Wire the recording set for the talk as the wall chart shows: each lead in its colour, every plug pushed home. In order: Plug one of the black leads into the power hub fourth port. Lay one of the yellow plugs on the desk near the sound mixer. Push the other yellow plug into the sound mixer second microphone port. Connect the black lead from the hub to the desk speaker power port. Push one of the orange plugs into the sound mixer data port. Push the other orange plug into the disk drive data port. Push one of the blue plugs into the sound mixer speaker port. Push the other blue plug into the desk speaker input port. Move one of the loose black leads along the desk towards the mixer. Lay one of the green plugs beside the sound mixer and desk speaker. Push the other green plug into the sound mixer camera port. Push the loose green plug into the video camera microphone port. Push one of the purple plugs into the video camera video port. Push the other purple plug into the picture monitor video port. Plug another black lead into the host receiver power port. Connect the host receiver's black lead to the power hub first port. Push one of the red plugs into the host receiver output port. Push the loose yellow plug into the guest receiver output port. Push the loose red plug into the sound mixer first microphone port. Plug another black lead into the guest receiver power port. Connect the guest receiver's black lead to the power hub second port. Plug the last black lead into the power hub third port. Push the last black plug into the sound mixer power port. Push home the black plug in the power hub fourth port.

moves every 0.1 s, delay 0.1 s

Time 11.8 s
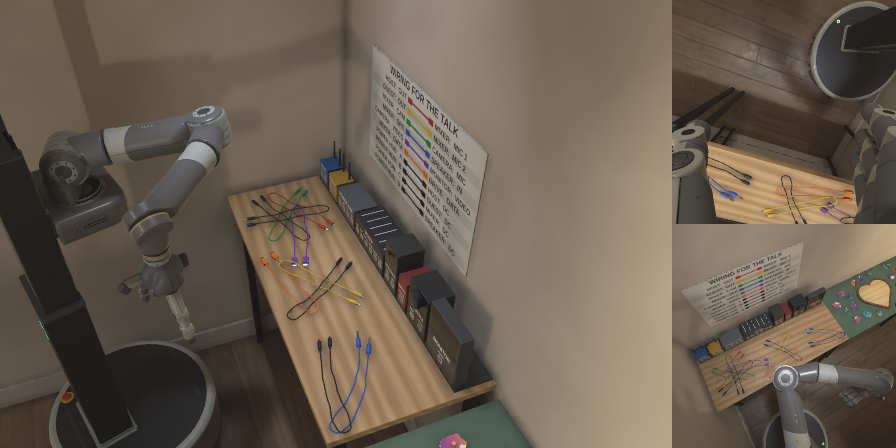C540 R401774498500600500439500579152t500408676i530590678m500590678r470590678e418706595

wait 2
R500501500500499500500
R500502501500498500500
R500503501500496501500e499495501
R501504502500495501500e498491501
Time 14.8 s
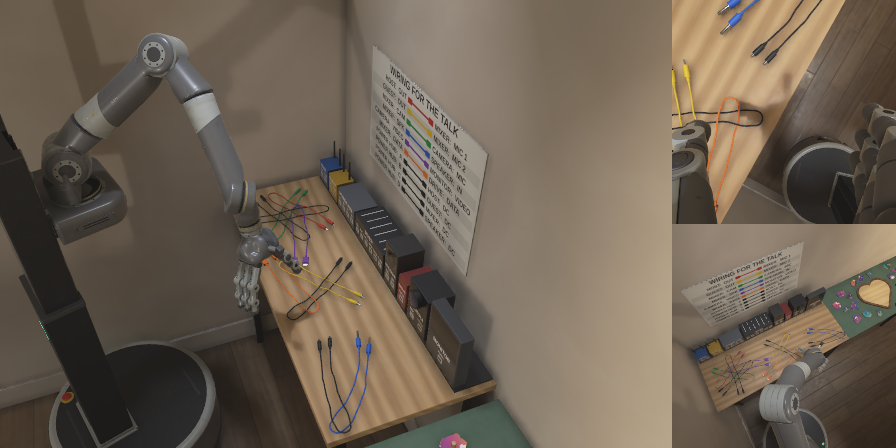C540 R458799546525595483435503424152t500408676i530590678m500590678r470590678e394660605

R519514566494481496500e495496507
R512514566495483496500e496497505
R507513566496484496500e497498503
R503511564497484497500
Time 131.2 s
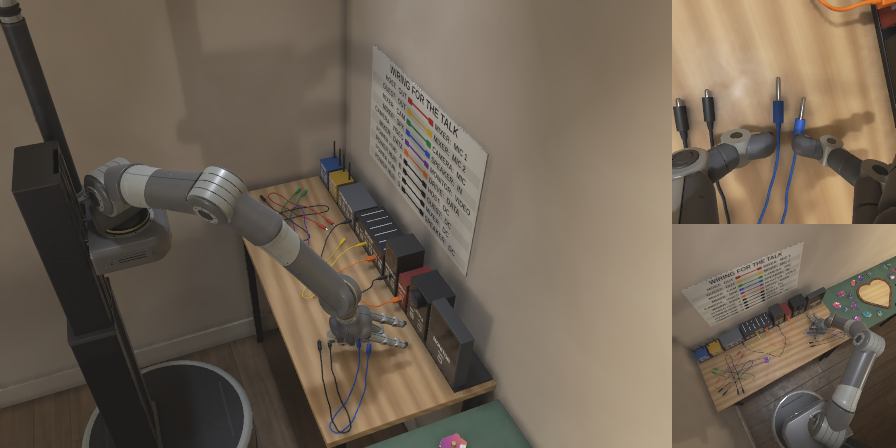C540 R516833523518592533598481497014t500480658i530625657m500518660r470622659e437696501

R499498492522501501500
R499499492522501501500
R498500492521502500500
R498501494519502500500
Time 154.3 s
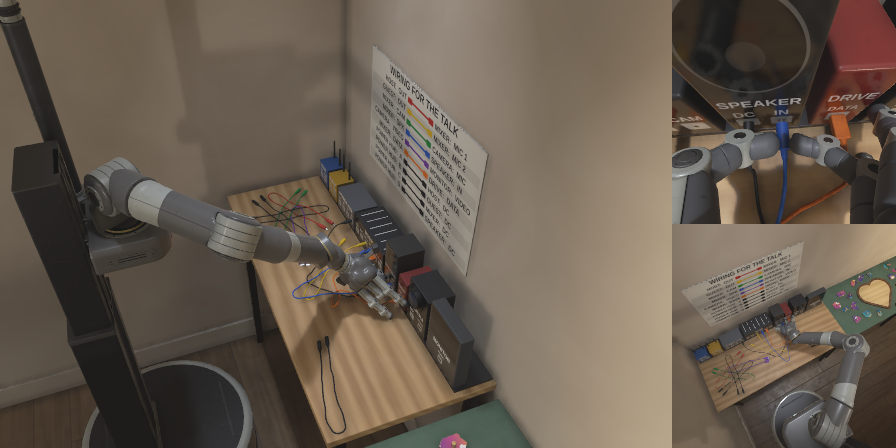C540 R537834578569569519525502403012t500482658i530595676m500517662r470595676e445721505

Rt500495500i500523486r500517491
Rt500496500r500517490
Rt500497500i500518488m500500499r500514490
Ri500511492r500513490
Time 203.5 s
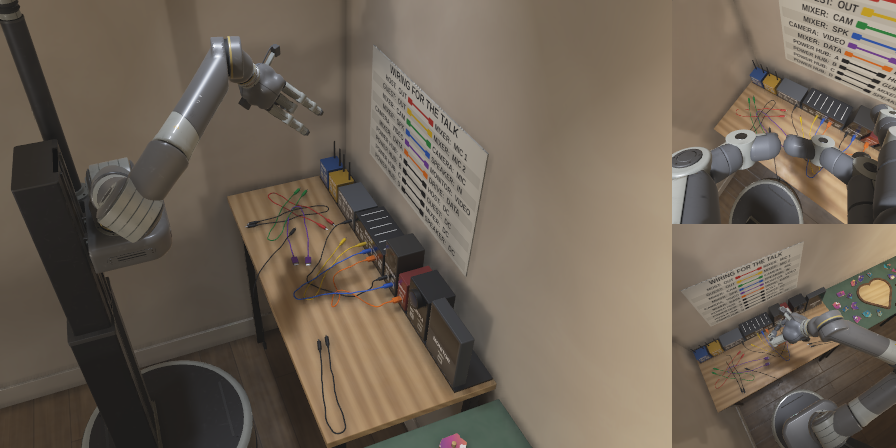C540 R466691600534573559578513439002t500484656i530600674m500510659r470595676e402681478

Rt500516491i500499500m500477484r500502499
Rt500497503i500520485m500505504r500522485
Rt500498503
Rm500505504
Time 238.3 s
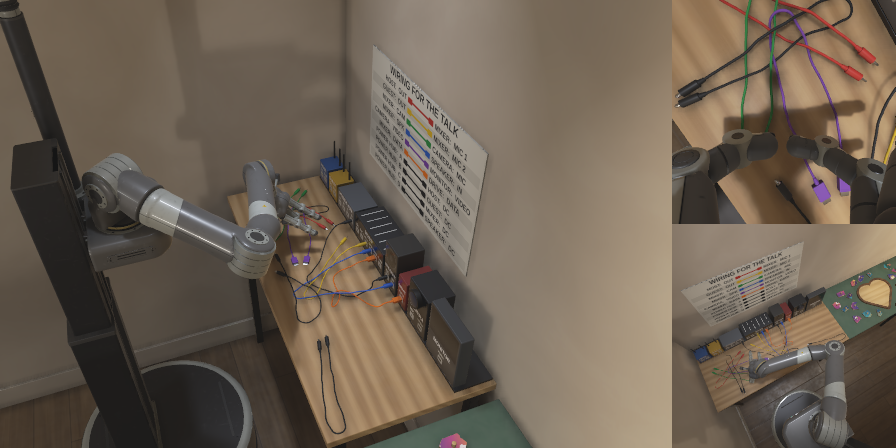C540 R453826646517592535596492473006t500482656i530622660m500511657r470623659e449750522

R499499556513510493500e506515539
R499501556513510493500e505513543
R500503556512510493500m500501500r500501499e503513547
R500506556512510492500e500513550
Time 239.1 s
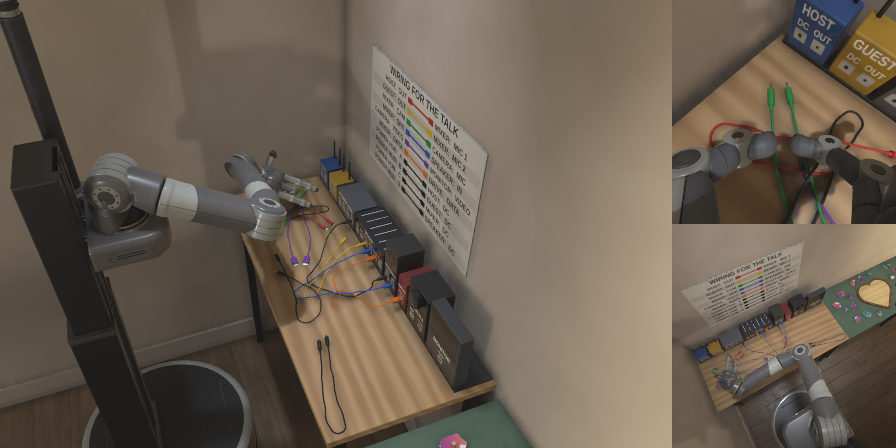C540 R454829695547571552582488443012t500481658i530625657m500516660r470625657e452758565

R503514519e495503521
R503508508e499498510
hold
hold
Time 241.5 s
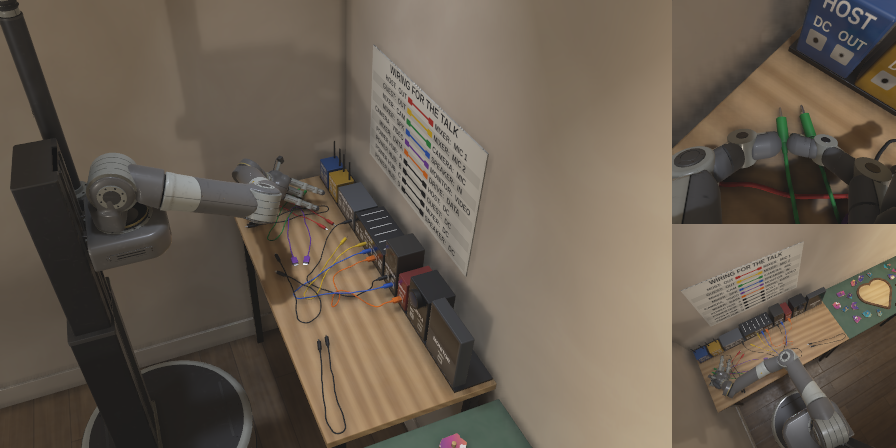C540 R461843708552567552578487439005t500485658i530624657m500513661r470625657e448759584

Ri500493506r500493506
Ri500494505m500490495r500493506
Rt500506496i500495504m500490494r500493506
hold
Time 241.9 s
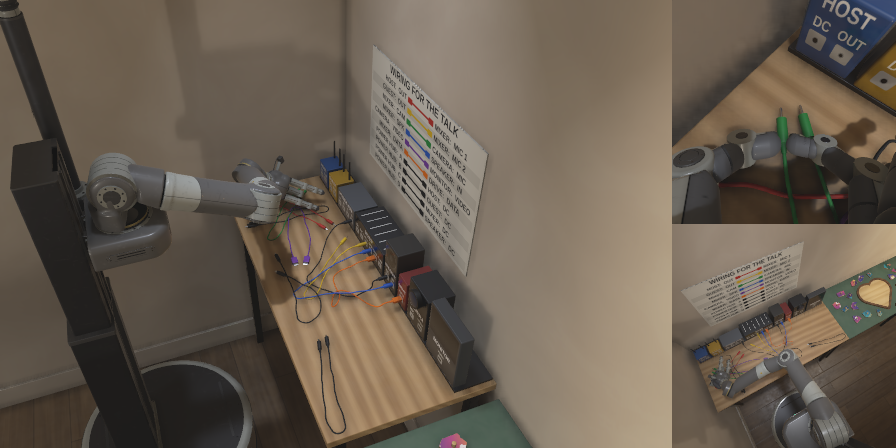C540 R461843708552567552578486439004t500485659i530616664m500512661r470621660e448759584

Rt500507495i500497502m500488493r500495504
Rt500508495i500497502m500487493r500497503
R500501500
R500493499500500501500t500509495i500497502m500486492r500496503
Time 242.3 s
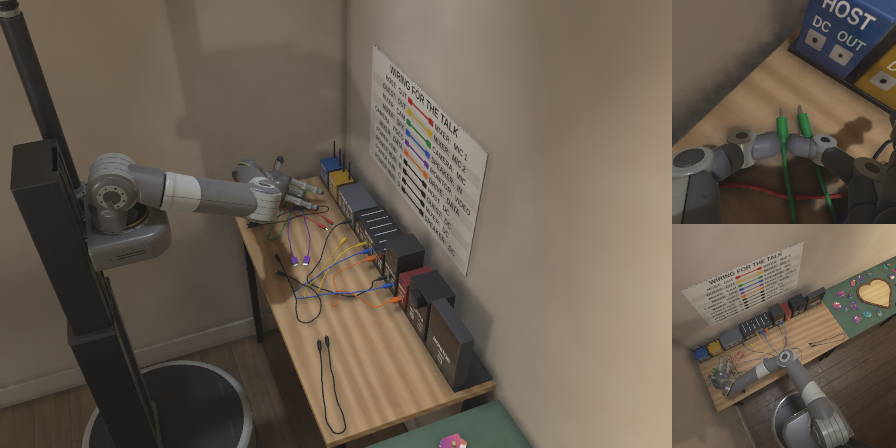C540 R461843708553567552578486439004t500485658i530612667m500512661r470620661e448759584

R500482497499501501500
R501469495498502502500t500510494i500496502m500485491r500498501
R501459493496502502500i500495503m500484491r500499500e510476496
R499455488495503502500t500511493i500495503m500483490e510474494
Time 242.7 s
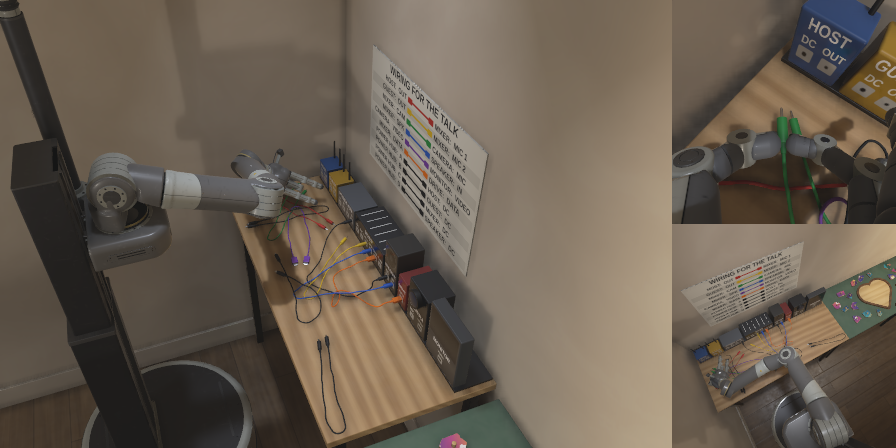C540 R461830706552570548577485438004t500485659i530608669m500512661r470610669e451751583

R495454481495503503500i500496502r500503498e511471490
R492456475494503503500t500512493m500482489e511471486
R490459470494504503500t500512492m500481488e509473487
R488462467494504503500t500513492e508473485
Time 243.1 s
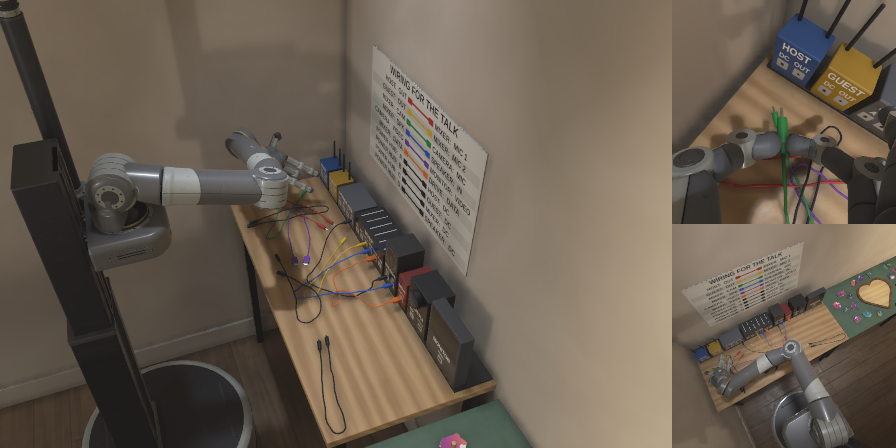C540 R458813697552575542575484436004t500485659i530604671m500512660r470611668e455742578

R486465465494503503500i500499501m500480487e507472484
R487465465494504502500e506470486
R488465465495505502500t500514491i500498501m500479486r500499501
R490463466496505501500
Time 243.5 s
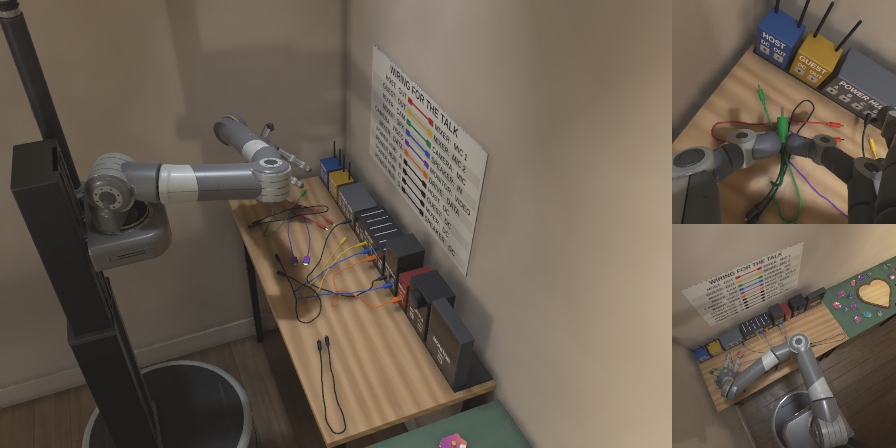C540 R453798681551579533572482433004t500485659i530603672m500512660r470613667e458730570

R493460468497506500500t500515490i500498501m500477485e502461485
R497457472498507499500e499462489
R503455478500509498500t500516489i500497502m500476484r500499501e497457490
R507453486501510496500e494454497
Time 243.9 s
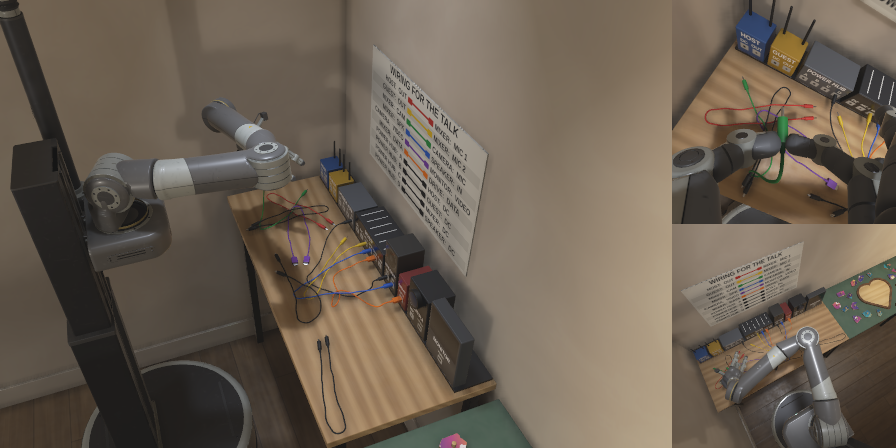C540 R450779668554579527565480427004t500485659i530601673m500512660r470612668e459714563

R509451493502510495500e491454503
R509450501503511494500t500517488i500497501m500475482r500498501e488454510
R510450507503511494500e485455516
R510450512502511494500t500518488i500497501m500474482e483457520
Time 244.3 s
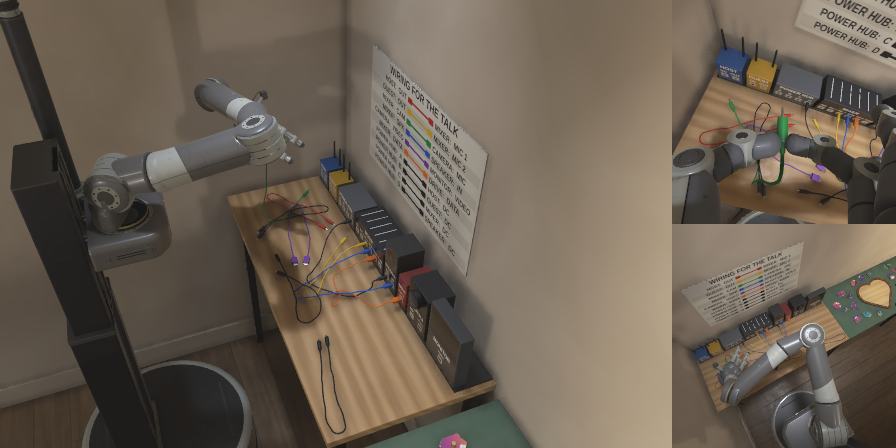C540 R455755666565573521550480416004t500485659i530597675m500512660r470606672e454690565

R509451515502510494500e481461523
R508452517502510493500e479463524
R508452516502510493500t500516489i500498501m500476484r500504498e477465524
R508451514501510493500t500518488m500474482e476466521
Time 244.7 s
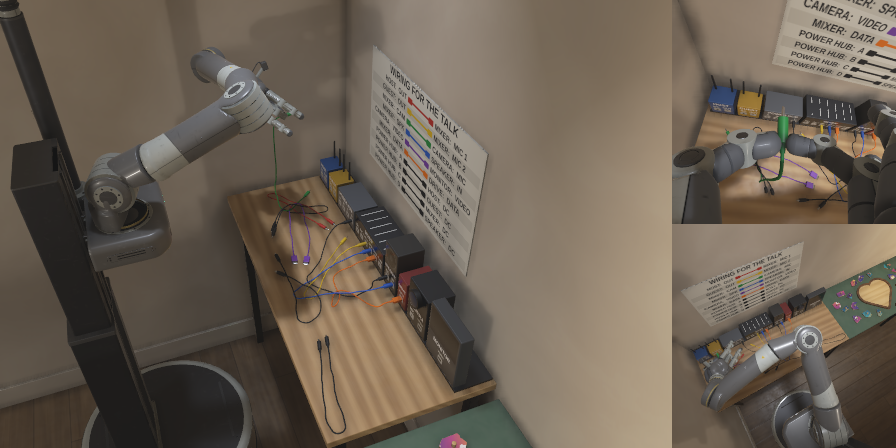C540 R459734673575566512534479408004t500485659i530595676m500512660r470604673e445673574

R508451511501510493500e474468519
R506453507501510494500e475472515
R505456504501509494500t500518487r500499500e477475512
R504464502501507494500e481480509
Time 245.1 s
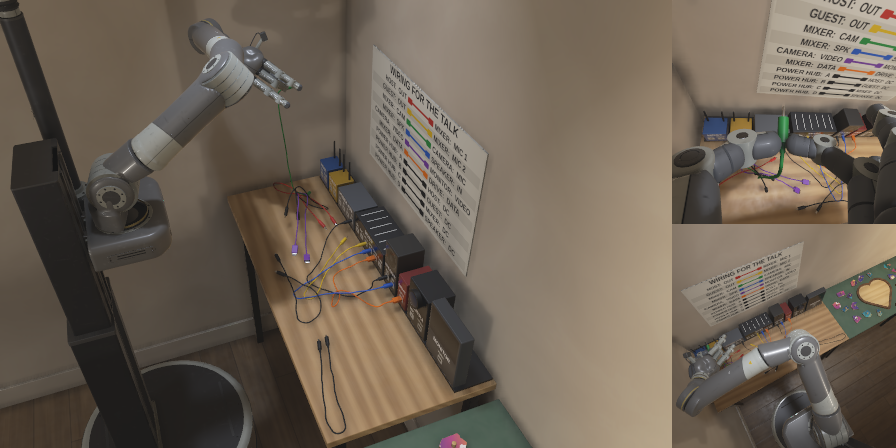C540 R462715676581559503519478404004t500485659i530594676m500512660r470607671e437663580

R503474500500505496500r500497501e486486506
R502486499500503498500r500495503
Rr500494503
hold
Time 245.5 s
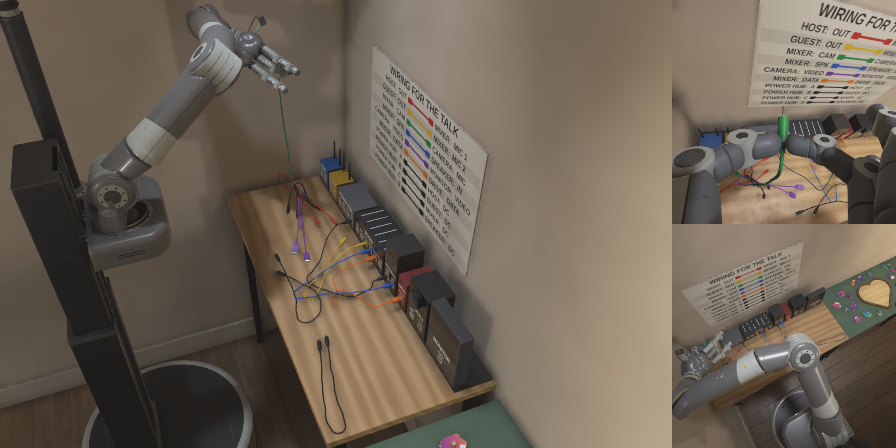C540 R463705676583555497512478403004t500485659i530594676m500512660r470603673e430657583

hold
Rr500496501
hold
Rr500496501
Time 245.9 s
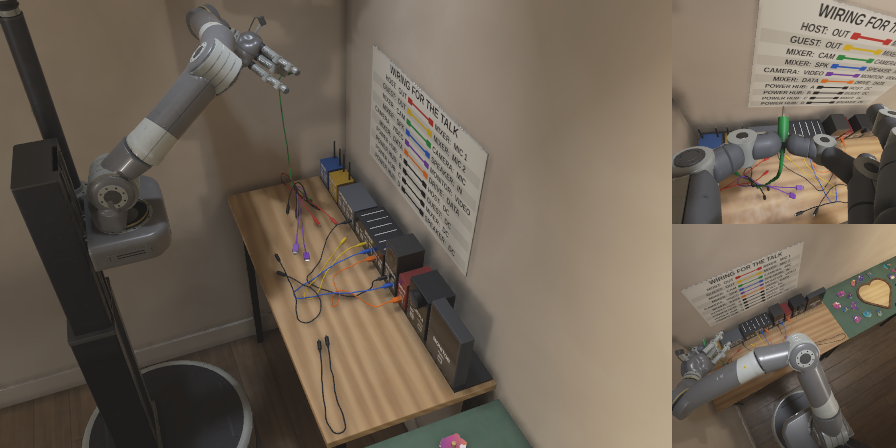C540 R463706676584555498512478403004t500485659i530594676m500512660r470597675e430657583

hold
hold
hold
hold
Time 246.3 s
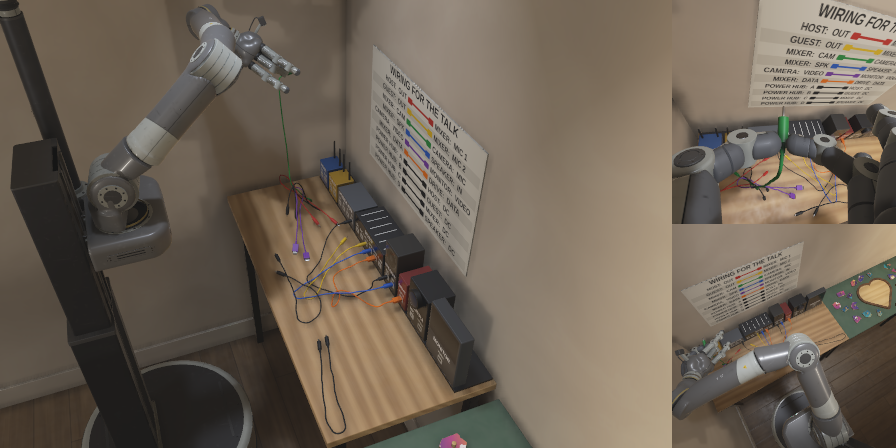C540 R463706676584555498512478403004t500485659i530594676m500512660r470594676e430657583

hold
hold
hold
hold
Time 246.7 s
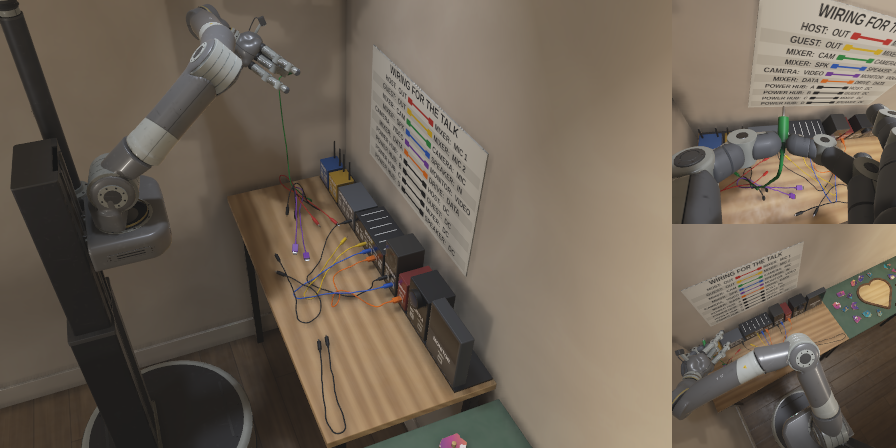C540 R463706676584555498512478403004t500485659i530594676m500512660r470594676e430657583

hold
hold
hold
hold
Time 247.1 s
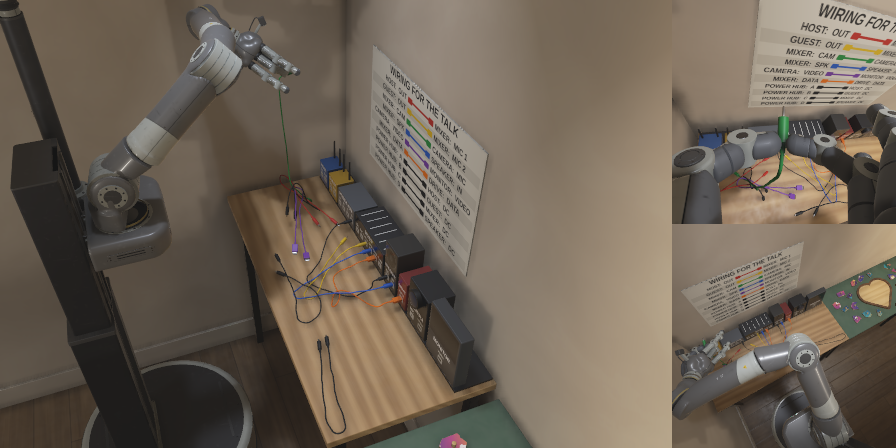C540 R463706676584555498512478403004t500485659i530594676m500512660r470594676e430657583

hold
hold
hold
hold
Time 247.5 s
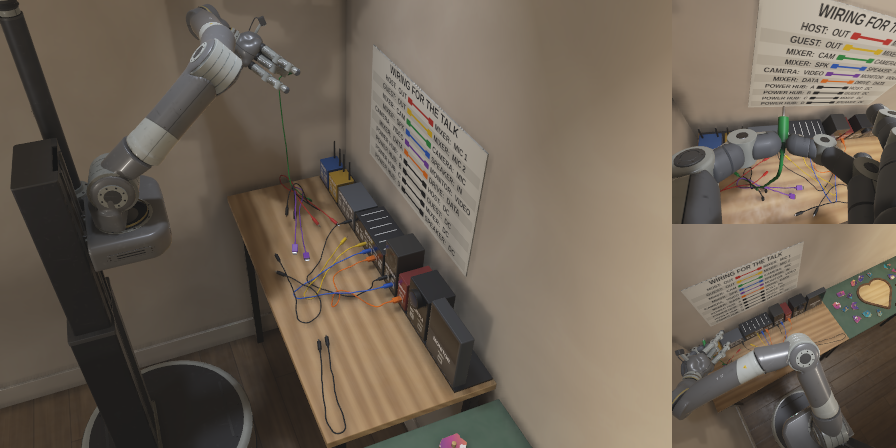C540 R463706676584555498512478403004t500485659i530594676m500512660r470594676e430657583

hold
hold
hold
hold
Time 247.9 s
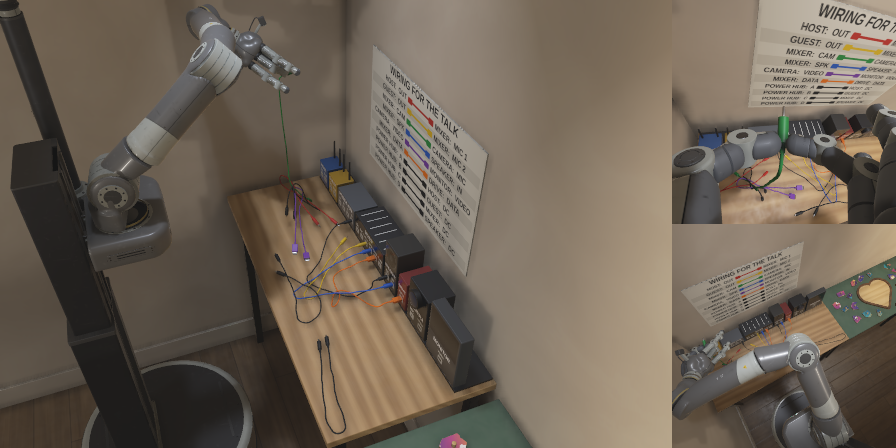C540 R463706676584555498512478403004t500485659i530594676m500512660r470594676e430657583

hold
hold
hold
hold
hold
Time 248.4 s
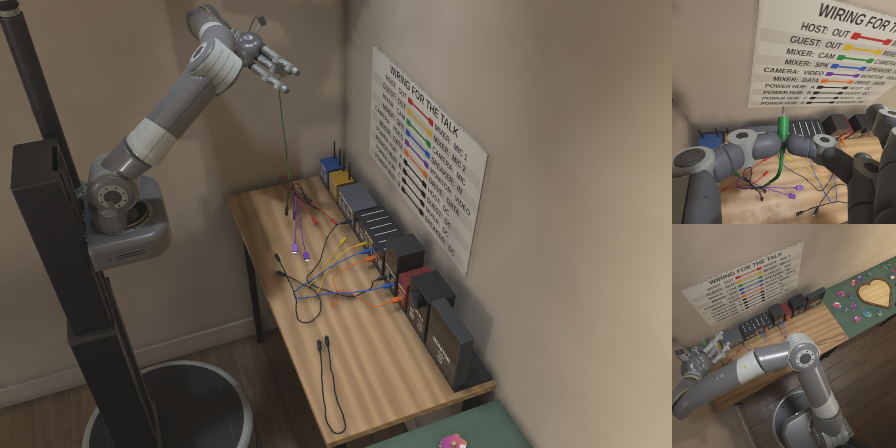C540 R463706676583555498512478403004t500485659i530594676m500512660r470594676e430657583

hold
hold
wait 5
Rt500518486m500474483
hold
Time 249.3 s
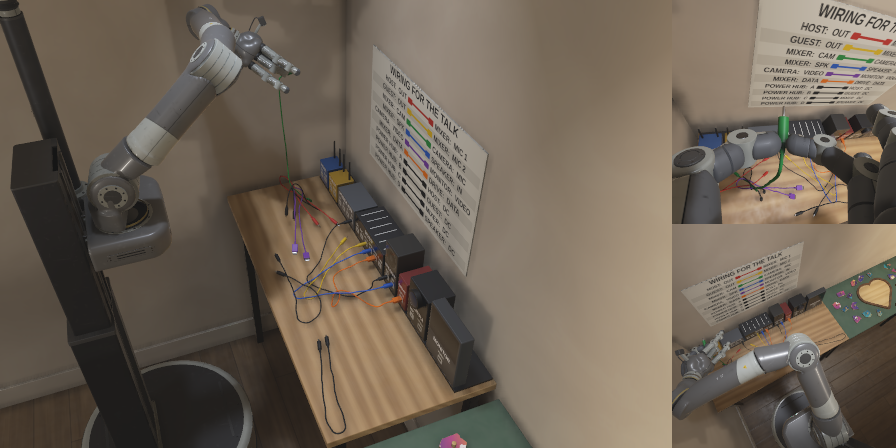C540 R463706676583555498512478403004t500485659i530594676m500512660r470594676e430657583

hold
hold
hold
hold
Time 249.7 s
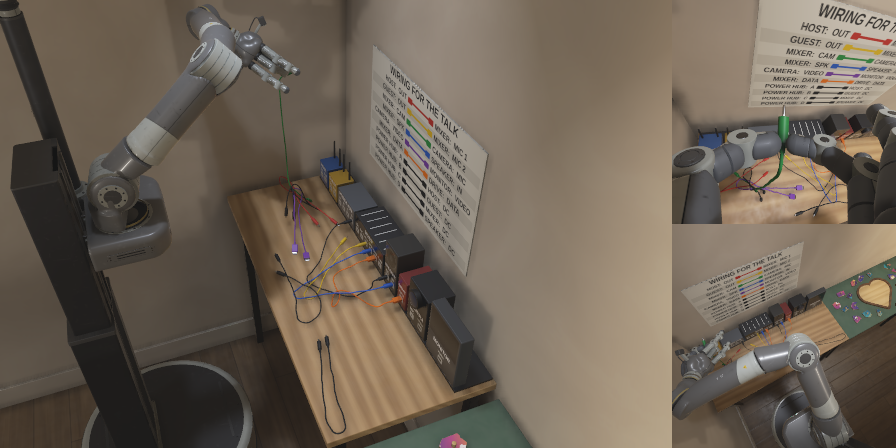C540 R463706676583555498512478403004t500485659i530594676m500512661r470594676e430657583

hold
hold
hold
hold
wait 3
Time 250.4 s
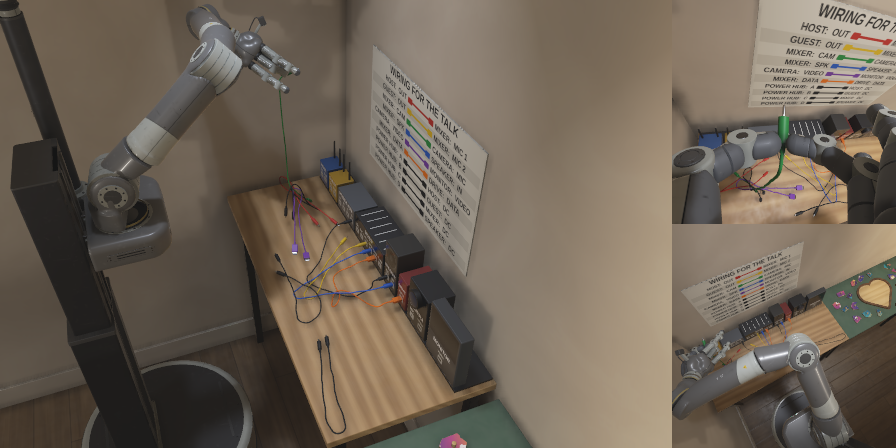C540 R463706676583555498512478403004t500485659i530594676m500512661r470594676e430657583

hold
hold
hold
hold
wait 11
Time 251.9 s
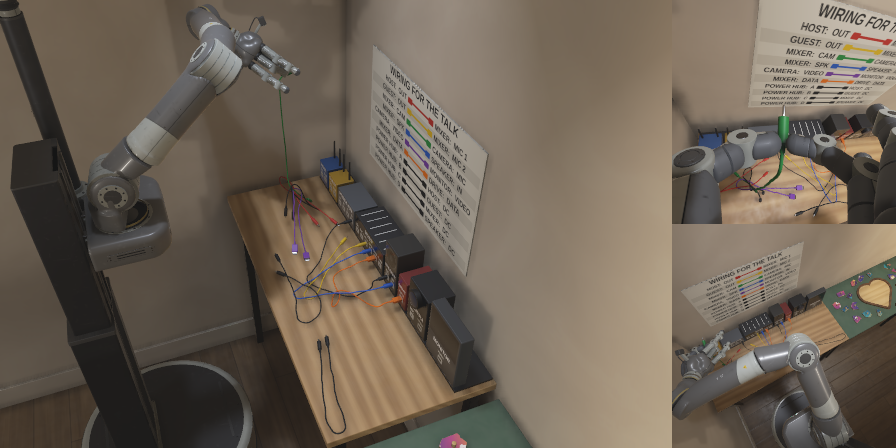C540 R463706676583555498512478403004t500485659i530594676m500512661r470594676e430657583

hold
hold
hold
hold
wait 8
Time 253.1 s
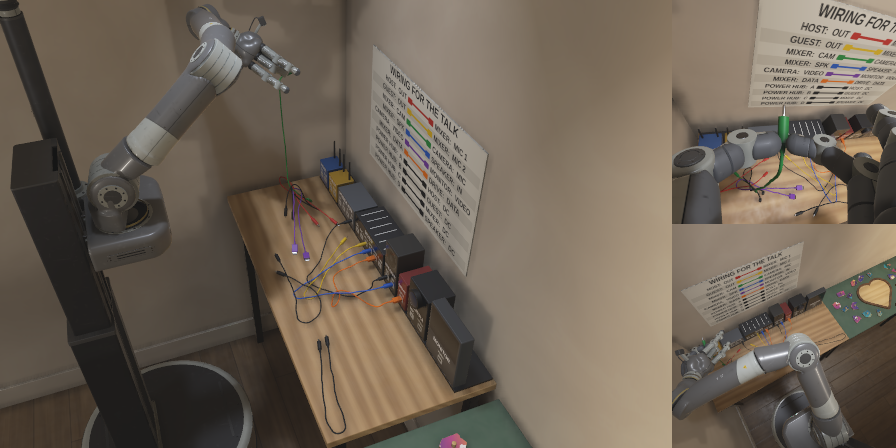C540 R463706676583555498512478403004t500485659i530594676m500512661r470594676e430657583

hold
hold
hold
hold
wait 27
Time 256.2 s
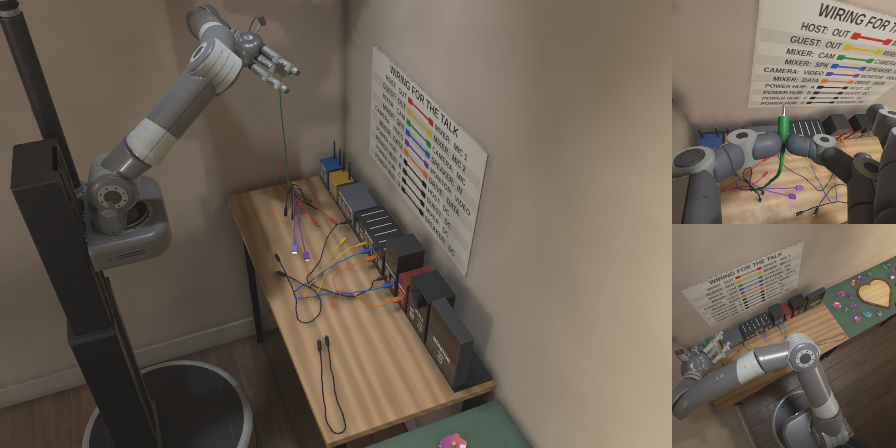C540 R463706676583555498512478403004t500485659i530594676m500512661r470594676e430657583

hold
hold
hold
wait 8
R501493498500501499500
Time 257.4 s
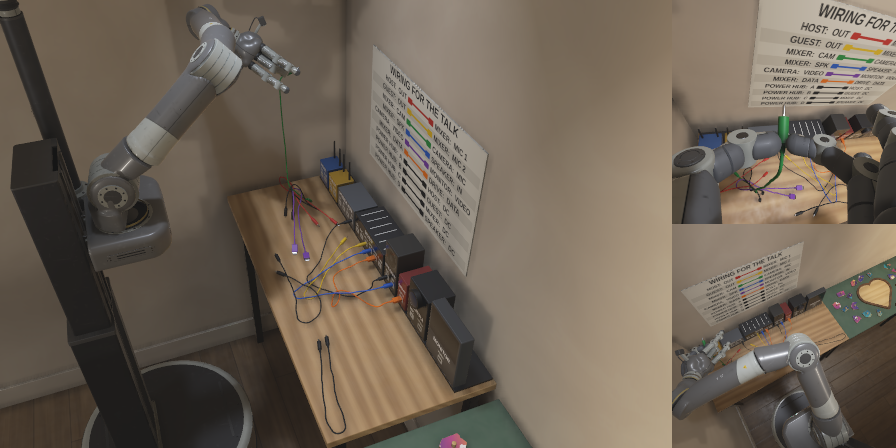C540 R463706676583555498512478403004t500485659i530594676m500512661r470594676e430657583

R501485497501502497500
R501478496502504496500e489490499
R502472495503505495500e487488499
R503468494503506494500e485486499
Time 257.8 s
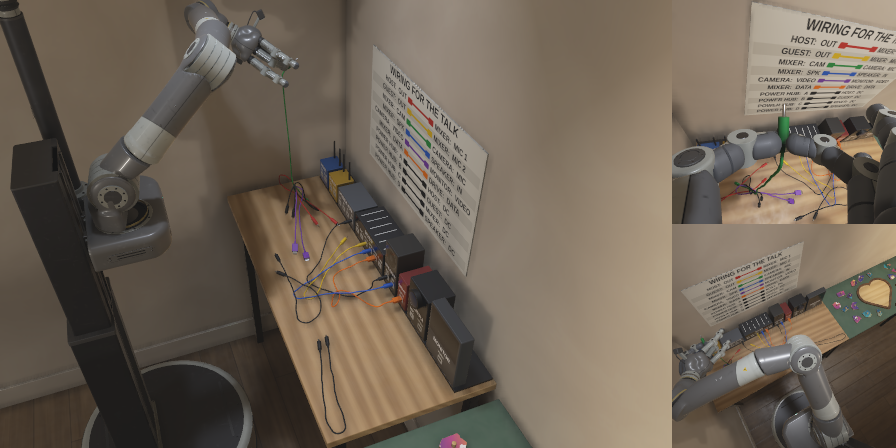C540 R464698675586551495507479402004t500485659i530594676m500512661r470594676e427654582

R504466493502507493500e483485501
R503465493502507493500e482486502
R502465493502507493500e482487502
R502465493502507493500e482488503
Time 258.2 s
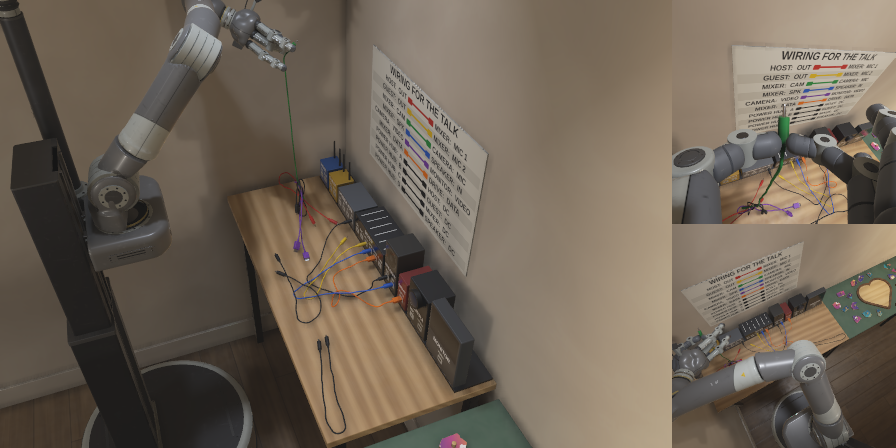C540 R466683672590543488495483402004t500485659i530594676m500512661r470594676e420648583

R503466493502507493500e483489503
R502468494502506493500e485491504
R502471495501506493500e487493504
R502477495500505495500e490496504
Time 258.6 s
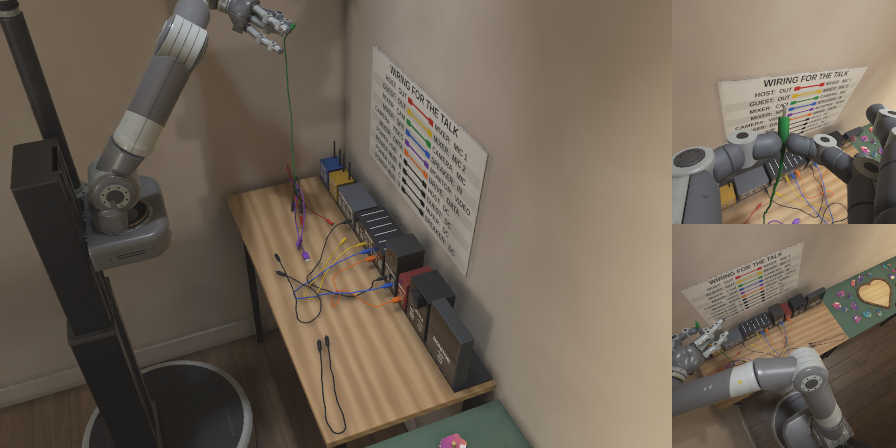C540 R467668669592534480484487402004t500485659i530594676m500512661r470594676e413643584

R502483496500503496500
R501491498
R500497499500501499500
hold
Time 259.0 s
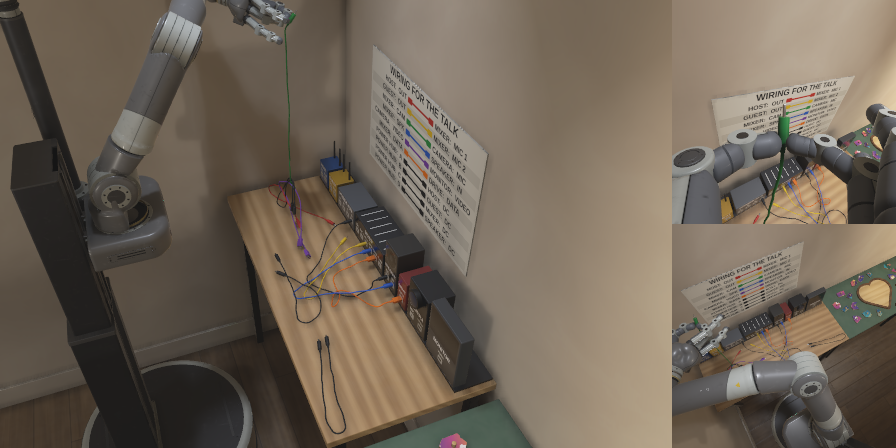C540 R467662667593529476479488403004t500485659i530594676m500512661r470594676e409641585

hold
hold
hold
hold
